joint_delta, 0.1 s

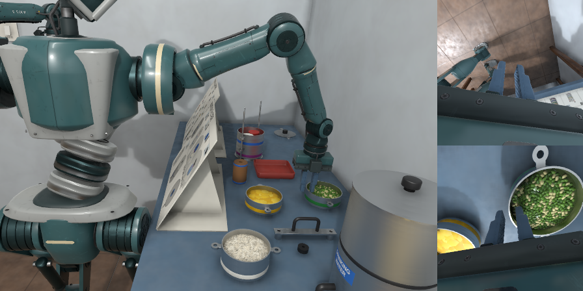R joints 18 119 -92 92 -31 31 121, 83 -663 47, 2 1 -100, -7 -100 -1, 20. L joints 128 46 -114 98 -64 92 101, 451 231 320, -1 0 -100, 80 -59 -1, 18. Torso joints 362. Base. Camera -750 -326 521, 93 -5 -38, -4 -100 5

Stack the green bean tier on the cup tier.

R498494499498500494500500 B500500500
